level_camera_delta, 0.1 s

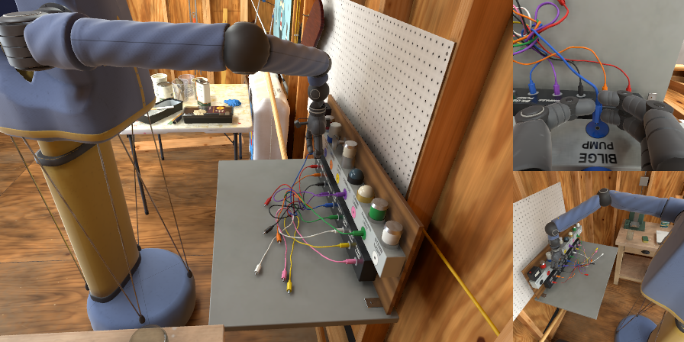R 242 669 1156, 6 100 1, -5 -1 100, 4, tips 0 -16 158, 15 8 159, -15 13 160. Base. Camera 837, 1 54 84, 100 -1 0

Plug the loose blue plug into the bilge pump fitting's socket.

R512500502499499502496t500518488i500485491m500484491 B500500500
